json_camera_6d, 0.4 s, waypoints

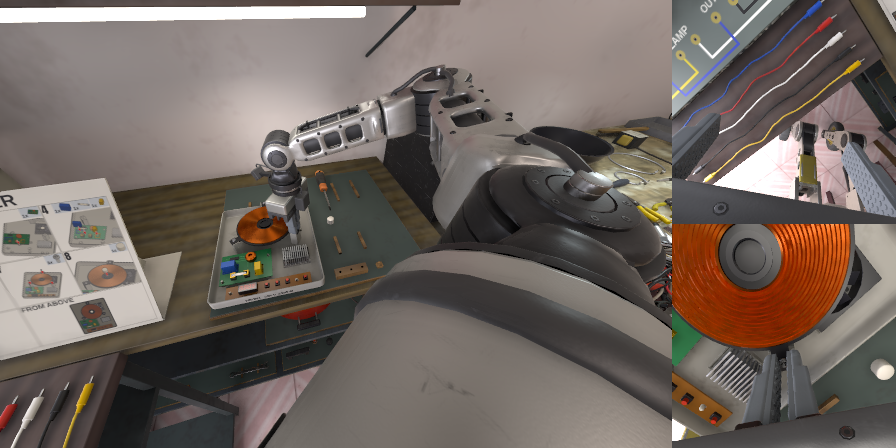R -107 7 575, 0 71 71, 32 -67 67, 8. L -468 210 82, 0 71 71, 62 -56 56, 110. Base. Head -52 45. Camera 1287, 0 -71 -71
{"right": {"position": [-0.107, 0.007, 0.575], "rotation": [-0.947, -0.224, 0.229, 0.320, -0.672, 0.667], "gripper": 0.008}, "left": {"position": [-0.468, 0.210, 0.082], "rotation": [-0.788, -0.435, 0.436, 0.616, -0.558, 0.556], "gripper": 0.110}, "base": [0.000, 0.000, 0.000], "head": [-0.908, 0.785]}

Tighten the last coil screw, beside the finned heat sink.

{"right": {"position": [-0.107, 0.007, 0.575], "rotation": [-0.394, -0.647, 0.653, 0.919, -0.281, 0.276], "gripper": 0.006}, "left": {"position": [-0.468, 0.210, 0.082], "rotation": [-0.788, -0.435, 0.436, 0.616, -0.558, 0.556], "gripper": 0.110}, "base": [0.000, 0.000, 0.000], "head": [-0.907, 0.785]}
